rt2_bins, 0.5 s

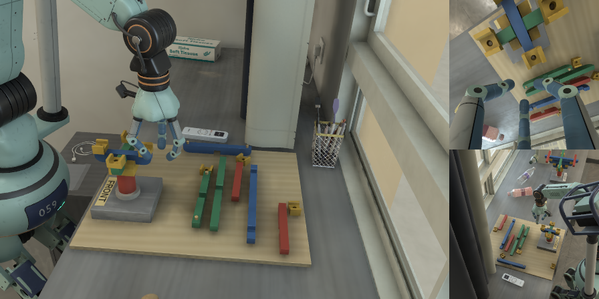R 392 17 997, 0 1 -100, 61 80 1, 38, tips 0 -27 146, 23 13 147, -23 14 147. Base. Camera 801 -591 1466, -33 77 -54, 91 41 3

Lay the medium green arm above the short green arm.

0 169 133 79 127 129 59 187 128 128 128 128 128 128 128 128 128 128 128 128
